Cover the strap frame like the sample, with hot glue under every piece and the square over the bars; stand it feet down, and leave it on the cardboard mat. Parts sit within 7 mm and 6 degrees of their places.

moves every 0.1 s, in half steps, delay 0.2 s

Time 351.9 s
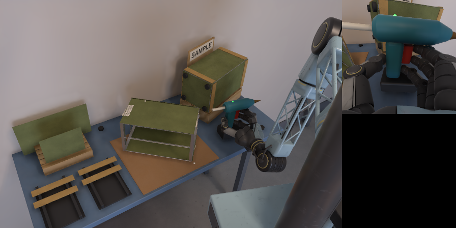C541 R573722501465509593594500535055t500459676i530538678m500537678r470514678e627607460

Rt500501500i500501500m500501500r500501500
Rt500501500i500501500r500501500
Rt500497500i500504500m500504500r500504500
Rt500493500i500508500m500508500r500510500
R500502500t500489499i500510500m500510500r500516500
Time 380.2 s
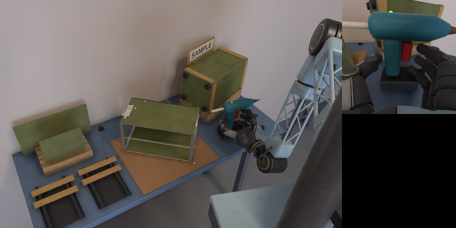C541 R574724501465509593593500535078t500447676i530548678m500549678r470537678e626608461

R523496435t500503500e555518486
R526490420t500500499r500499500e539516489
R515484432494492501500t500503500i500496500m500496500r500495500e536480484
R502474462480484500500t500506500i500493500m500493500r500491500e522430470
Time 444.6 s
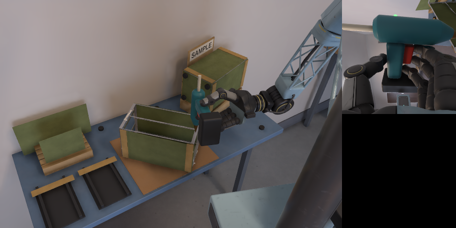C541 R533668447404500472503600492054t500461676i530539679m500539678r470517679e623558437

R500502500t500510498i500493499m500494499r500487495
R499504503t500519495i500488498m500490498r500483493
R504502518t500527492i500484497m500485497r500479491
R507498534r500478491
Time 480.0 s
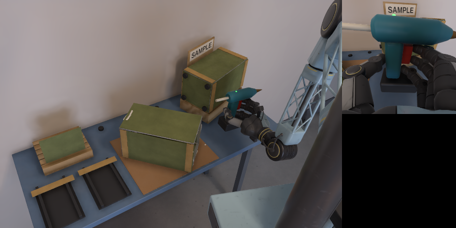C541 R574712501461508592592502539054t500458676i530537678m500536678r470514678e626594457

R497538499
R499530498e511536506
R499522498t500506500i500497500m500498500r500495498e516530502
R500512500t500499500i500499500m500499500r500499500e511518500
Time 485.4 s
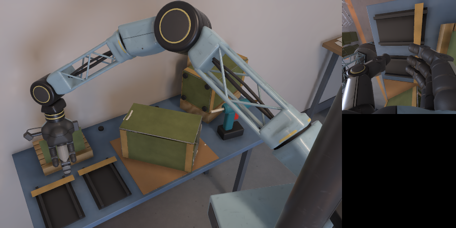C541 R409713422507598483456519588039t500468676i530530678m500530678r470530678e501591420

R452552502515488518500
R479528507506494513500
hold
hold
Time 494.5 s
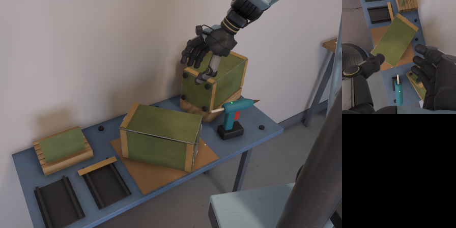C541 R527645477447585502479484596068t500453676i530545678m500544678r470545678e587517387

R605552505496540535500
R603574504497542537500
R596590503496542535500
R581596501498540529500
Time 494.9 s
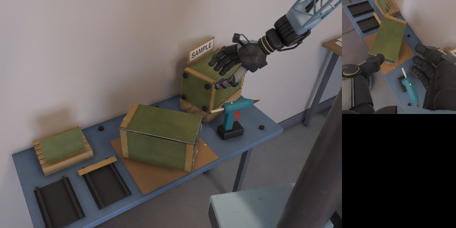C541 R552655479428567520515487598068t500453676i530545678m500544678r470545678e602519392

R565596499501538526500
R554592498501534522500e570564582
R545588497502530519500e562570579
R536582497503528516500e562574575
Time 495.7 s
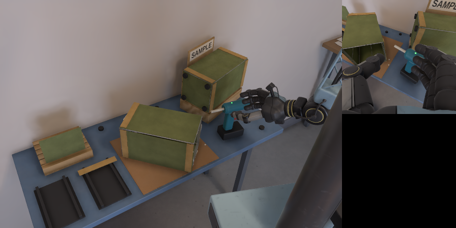C541 R574690479428543555559497580068t500453676i530545678m500544678r470545678e629544421

R518566496508524512500
R513560499509524511500
R509554500511526510500
R509552500511526510500
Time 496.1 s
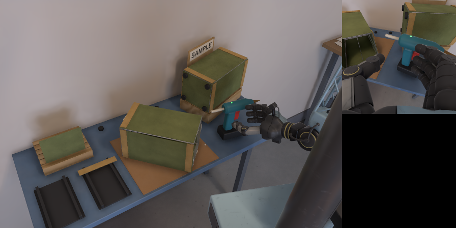C541 R579705479436533569573499568068t500453676i530545678m500544678r470545678e641565435

R507550501511528510500
R503542503516528510500
R498534505519530509500
R499530507519532509500
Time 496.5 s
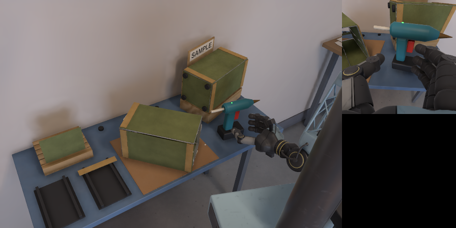C541 R581716480449522583585500552068t500453676i530545678m500544678r470545678e650589444

R498522505515524509500
R499510503509512505500
hold
hold
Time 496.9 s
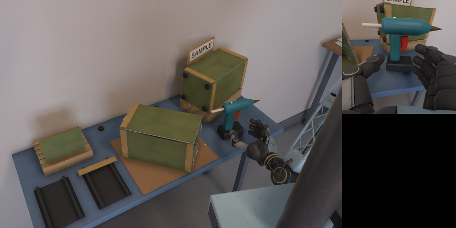C541 R581721481465509593594500535068t500453676i530545678m500544678r470545678e655616450

hold
R487502525
R477504552500502500500e484496509
R471506568e481494511
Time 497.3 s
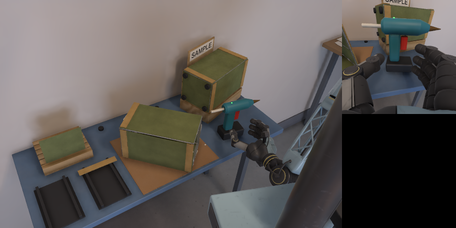C541 R580721483466508593594500535068t500453676i530545678m500544678r470545678e654616450

R477506565
R481504555
R483504541
R491502524
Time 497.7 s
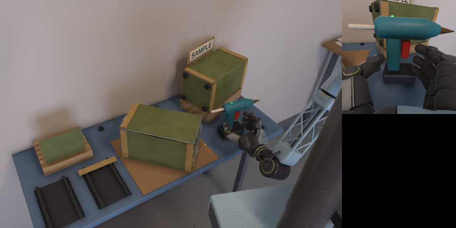C541 R575722496466508594594500534068t500453676i530545678m500544678r470545678e651615452

R495502513
hold
hold
Rt500502500i500498500m500498500r500498500
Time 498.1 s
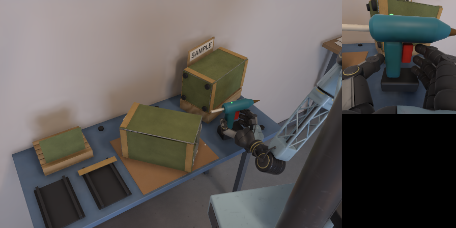C541 R573723501466508594594500534068t500453676i530545678m500544678r470545678e648615454

Rt500505500i500495500m500495500r500495500
hold
Rt500505500i500495500m500495500r500495500
Rt500499500i500495500m500495500r500495500
Rt500499500i500495500m500495500r500495500
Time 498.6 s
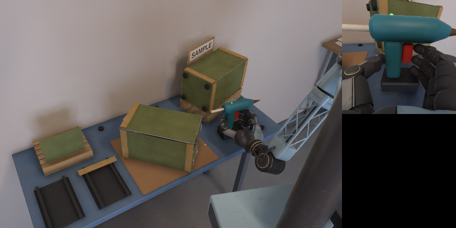C541 R573723501466509594594500534061t500456676i530541678m500540678r470541678e648615454

Ri500500501m500501500r500495500
Ri500501500m500501500r500495500
Rr500495500
Rr500495500
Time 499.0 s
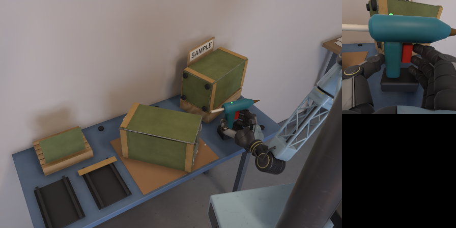C541 R573723501466509594594500534061t500455676i530539679m500539678r470535678e648615453

Rr500495500
Rr500495500
Rr500495500
Rr500495500
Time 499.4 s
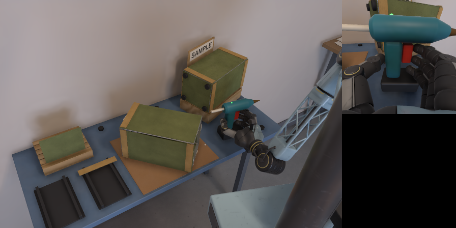C541 R573723501466509594594500534061t500455676i530539678m500539678r470530678e648615453

Rr500495500
Rr500495500
Rr500495500
Rr500495500
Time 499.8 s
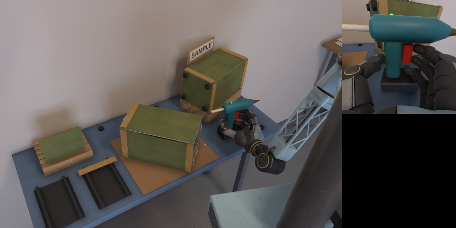C541 R573723501466509594594500534061t500455676i530539678m500539678r470523678e648615453

Rr500495500
Rr500495500
Rr500495500
Rr500495500
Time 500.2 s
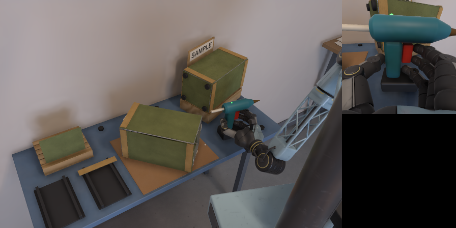C541 R573723501466509594594500534061t500455676i530539678m500539678r470518678e648615453

Rr500495500
Rt500502500i500499500m500499500r500499500
Rt500506500i500497500m500497500r500498499
Rt500509499i500495499m500495499r500497498
Rt500510498i500495499m500495499r500495498
Rt500511498i500494499m500494499r500494498
hold
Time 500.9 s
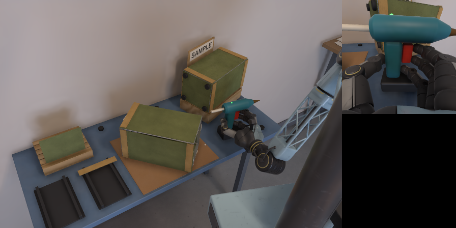C541 R573723501466509594594500534058t500457676i530538678m500538678r470514678e648615453

hold
hold
R500484500
R501468497501496502500
R506460484504480509500e501454488
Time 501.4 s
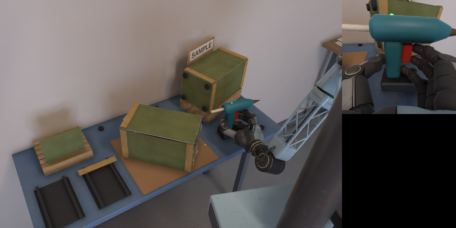C541 R573723501466509594594500534056t500457676i530537678m500537678r470514678e648615454

R513460466507462515500
R519468445502452519500
R528478426496450520500
R530482412487448519500
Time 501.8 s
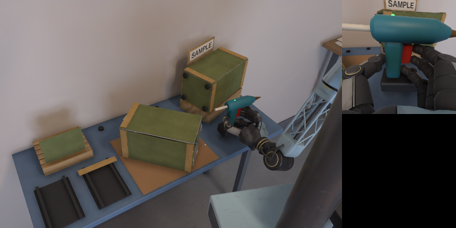C541 R574716497453504588588504547056t500458676i530537678m500537678r470514678e649606451

R533480408477446517500e516444468
R530474412468448517500e497432475
R526466420462452513500e480426480
R516456433457454511500
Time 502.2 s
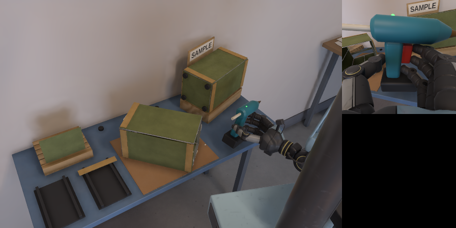C541 R580711477421504561560525576055t500458676i530537678m500537678r470514678e656593442

R505446447454456510500r500493497
R493440459451460509500
R477432469448464506500
R460424474445466505500
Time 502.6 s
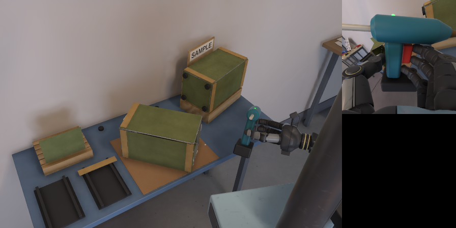C541 R583702463406512531532554578055t500458676i530537678m500537678r470515678e647576439

R443418480445468505500e407428494
R425414485445472505500e402436492
R408416487446474502500
R396420483449476503500
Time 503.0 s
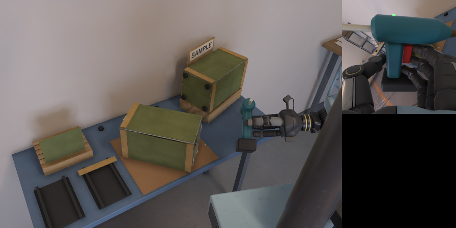C541 R573686457401515502514583555054t500459675i530537678m500537678r470515678e628560437

R388430480451480504500t500507499r500490497
R390442480453484504500
R396456479458486504500
R410472479462488504500
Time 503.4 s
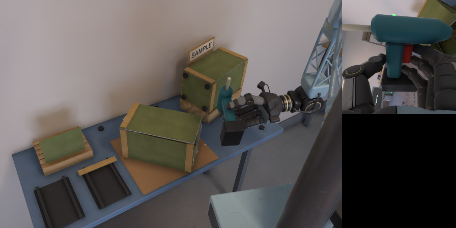C541 R553671453402511483507596526054t500459675i530537678m500537678r470516678e614552435

R430492481467492504500
R454504486475496503500e471522524
R481502493487498501500
hold
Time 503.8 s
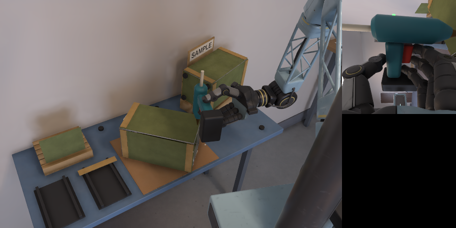C541 R532666448404502471504600495054t500459675i530537678m500537678r470515679e601553438

hold
hold
R503510503t500510498i500493499m500494499r500489495
R507518506t500519496i500489498m500489498r500484494
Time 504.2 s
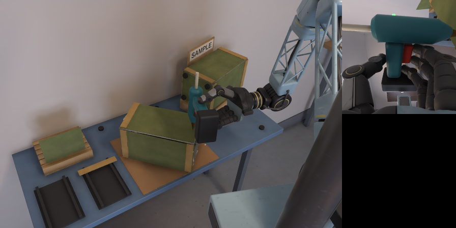C541 R531666448404501471504600492054t500459675i530537678m500537678r470516679e601553439

R511514519498500501500t500525493i500486497m500486497r500481492
R511504534i500486497
R512498541t500525493i500486497m500487497r500477491
R512498541r500476490
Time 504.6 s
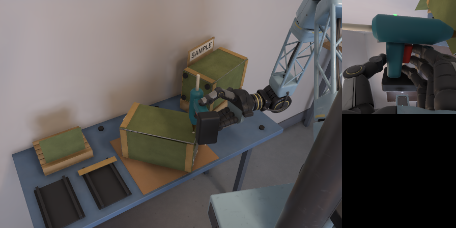C541 R533669451404501470503600492048t500462675i530534677m500533678r470516679e602557441

R511498539
R510498537r500474489
R506498524
hold
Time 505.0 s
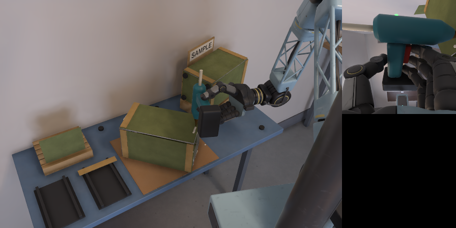C541 R535669460405501470503600492046t500463675i530532677m500532678r470517679e603559443

hold
hold
R500496500t500521494i500490498m500491498r500480492
R500492500t500517496i500493499m500494499r500482493
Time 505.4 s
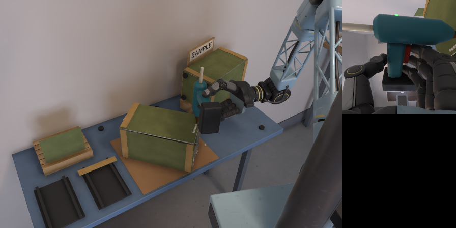C541 R536669462404501470503600492045t500463675i530532677m500532678r470517679e603559443

R500478500t500513497i500494499m500495499r500483494
R503470503504502498500t500511498i500495499m500496499r500484494
R524478520522512495500t500510498r500485495
R548496542542520490500t500509498i500494499m500495499
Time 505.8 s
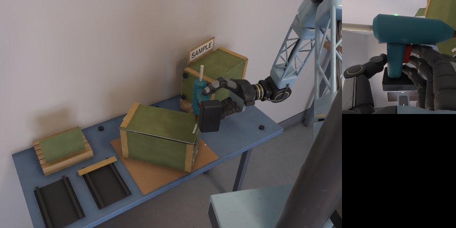C541 R536665462404502471504600493049t500462675i530534678m500534678r470517679e603556441

R569524561552522488500t500509498i500494499e525482478
R580550569553520487500t500509498m500495499r500485494e530506499
R586578573555522486500t500509498i500494499e543532518
R589596572560524486500
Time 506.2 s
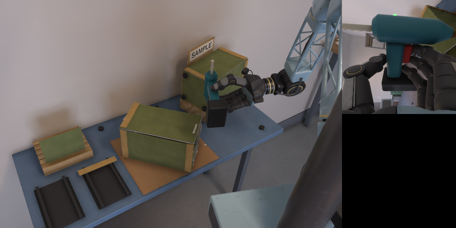C541 R547669472402515486512597522051t500461676i530535678m500535678r470516679e607551436

R585606562558526487500t500509499i500495499
R572606553555528486500
R557596542553532485500m500495499e554560526
R543584533550536484500e545556521
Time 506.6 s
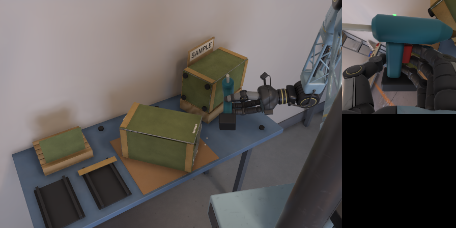C541 R565690488404524512527578557052t500460676i530536678m500535678r470515679e618562442

R529568526545540484500e541550517
R518552520543544483500e533546514
R512542517542544481500e521548517
R503530512538546478500
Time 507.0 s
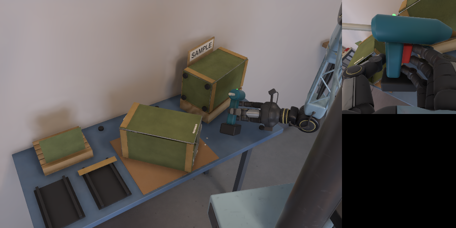C541 R574707496414524546551550570053t500459676i530536678m500535678r470514679e629575447

R496518511535548480500
R488512508534550478500
R485512507535552475500
R483516506531550475500
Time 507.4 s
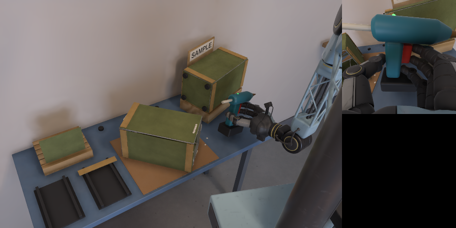C541 R575713500439517577579521558054t500458676i530536678m500535678r470514678e632584451

R487526501519532485500
R495534498
R499532498m500496499r500490496
R500526500t500509498i500496499m500497499r500492497
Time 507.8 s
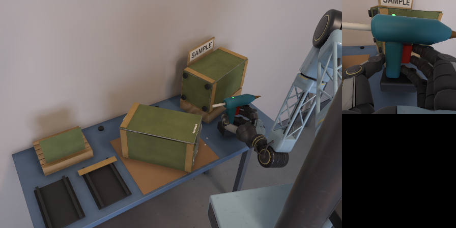C541 R573719501465509593594500535054t500458676i530536678m500535678r470513678e626603460

R499516498500500500500t500503500i500499500m500499500r500497499
R502506499t500499500i500501500m500500501r500501500
Rm500501500
R501502502t500501500i500501500r500502500
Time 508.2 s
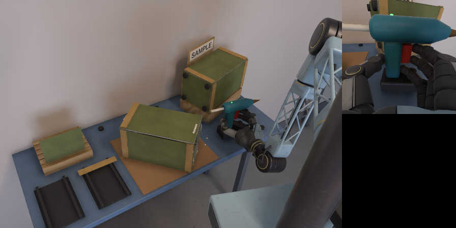C541 R573723501465508593594500535058t500455677i530537678m500537679r470513678e626607461

Rt500501500i500501500
Rt500499500i500503500m500502500r500503500
Rt500495500i500506500m500506500r500508500
Rt500491499i500509500m500511500r500515500
R502504499t500490499i500508500m500509500r500518500
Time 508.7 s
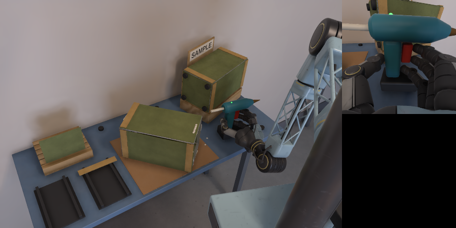C541 R573723501465509593594500535061t500454677i530539678m500538678r470516678e626607461

R503506497t500495500i500504500m500504500r500517500
R503504492t500499500r500515500e514508498
R506500484t500502500r500513500e533510491
R513500466t500503500r500509500e551516486
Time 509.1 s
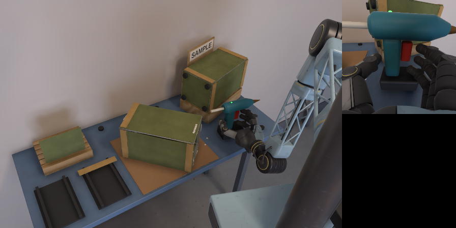C541 R574724501465509593594500535078t500446676i530547678m500547678r470537678e627608461

R520500447t500504500e572524479
R523494428t500504500e576526474
R525488423500498500500t500501500i500498500m500498500r500498500e558514478
R515480445490490498500t500504500i500495500m500495500r500494500e537464475
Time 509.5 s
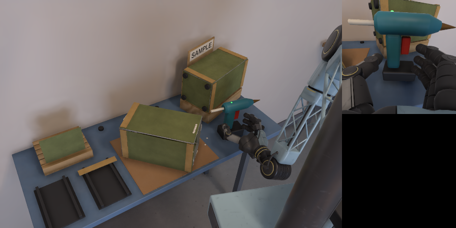C541 R578723490466509594594500534075t500449676i530547678m500547678r470546678e641613457

R504472474479482496500t500507500i500491500m500491500r500490500e515406469
R501470487473478494500t500510500i500489500m500489500r500489500
R498470490473476493500t500511500i500488500m500488500r500489500
R498470490473476493500t500512500i500494500m500494500r500495500
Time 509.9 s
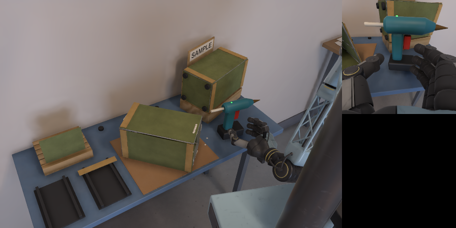C541 R579719482458519589591502542065t500453676i530541678m500541679r470539678e645604453

R494464487474476492500t500507500i500494500m500494500r500496500
R488458483476474491500t500506500
R483454481476474491500t500502499i500498499m500498499
R483454481476474491500t500506498i500497499m500497499r500496499
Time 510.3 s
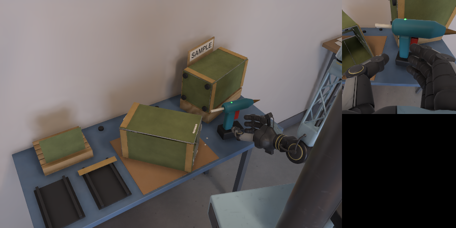C541 R577712478444539573581507558043t500464676i530531678m500531679r470531678e637572442

R483452481478474490500t500503500i500499500m500499500r500499500
R475446478480472489500t500503500i500498500m500498500r500498500
R463440473482468489500t500500501i500501500m500501500r500501500
R457436469483466488500
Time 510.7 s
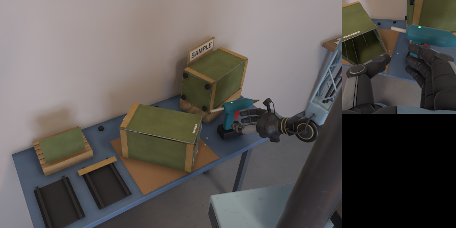C541 R574703474436552557571512569038t500468675i530529678m500529678r470529678e630555432

R456436470483466488500i500501500m500501500
R445432466484464485500
R429426460488460483500
R417424456490458483500
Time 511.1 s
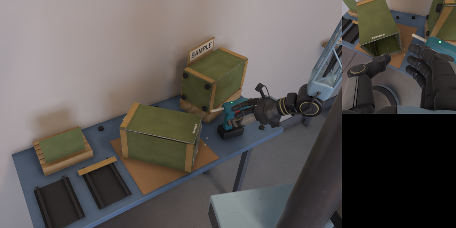C541 R563688466431565530551516584039t500468676i530530678m500530678r470529678e615532411

R405430455494456481500
R394436456495456480500
R388442456499456478500
R385456460504460479500
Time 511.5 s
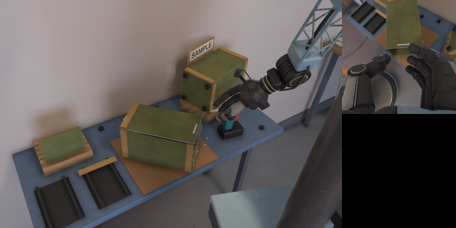C541 R544673455435576506526514596039t500468676i530530678m500530678r470529678e598520394

R385468464504462480500e453488469
R387480468506464480500e469496490
R387494472508468479500e474504512
R386502475510470478500e471512528
